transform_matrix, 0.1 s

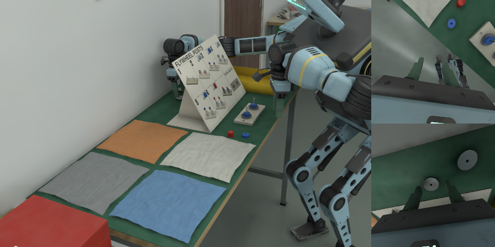R 593 -407 34, -6 7 -100, -77 -64 0, 58. L 442 114 124, 1 -1 -100, -42 -91 0, 47. Base. Camera 1211 1122 721, -34 -82 -46, -91 40 -4
right matrix: 0.633 -0.772 -0.062 0.593 -0.769 -0.636 0.071 -0.407 -0.094 0.003 -0.996 0.034; gripper: 0.058
left matrix: 0.906 -0.423 0.009 0.442 -0.423 -0.906 -0.007 0.114 0.011 0.003 -1.000 0.124; gripper: 0.047
base: 0.000 0.000 0.000

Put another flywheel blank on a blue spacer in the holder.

right matrix: 0.633 -0.772 -0.062 0.595 -0.769 -0.636 0.071 -0.403 -0.094 0.002 -0.996 0.028
left matrix: 0.906 -0.423 0.008 0.442 -0.423 -0.906 -0.007 0.114 0.011 0.003 -1.000 0.124
